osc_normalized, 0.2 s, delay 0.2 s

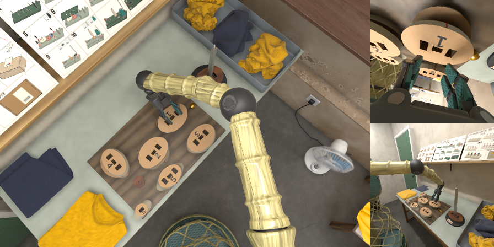R 762 -199 126, -61 -23 -75, 35 -93 0, 55. Base. Camera 375 -90 1452, 24 -11 -97, -43 -90 -1

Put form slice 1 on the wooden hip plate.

[-0.004, -0.006, -0.095, 0.001, 0.000, 0.007, 0.02, 0.000, 0.000, 0.000]
